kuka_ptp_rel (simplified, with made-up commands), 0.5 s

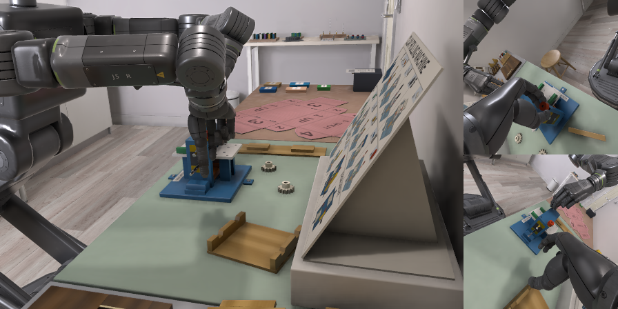R joints 99 37 -92 50 128 -90 -92, 585 -259 123, 0 0 -100, -25 97 0, 65, tips 15 7 124, 24 87 125, 6 86 125, -10 40 66, -21 39 59. L joints 95 19 -83 74 118 -75 -60, 505 -18 136, 0 -1 -100, 37 93 -1, 14, tips 19 -31 124, 23 -64 126, 5 -56 124, -10 -43 56, -22 -42 51. Torso joints 205. Base. Camera 845 -948 402, -27 90 -34, 96 27 -5

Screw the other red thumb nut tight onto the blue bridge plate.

R: PTP_REL {A1 -0.07, A2 -0.29, A3 -0.01, A4 -0.55, A5 0.01, A6 -0.16, A7 -0.21}
R: GRIP(64.8)
L: PTP_REL {A1 -0.02, A2 -0.16, A3 -0.05, A4 -0.37, A5 0.01, A6 -0.24, A7 -0.17}
L: GRIP(30.7)
L: SET_thumb({thumb_x -2.5, thumb_y 5.7, thumb_z 0.4})
L: SET_index({index_x 0.2, index_y -6.3, index_z -0.9})
L: SET_middle({middle_x 1.0, middle_y -11.7, middle_z 1.1})
L: SET_ring({ring_x 0.0, ring_y 1.9, ring_z 4.8})
L: SET_little({little_x -0.7, little_y 0.7, little_z 4.0})
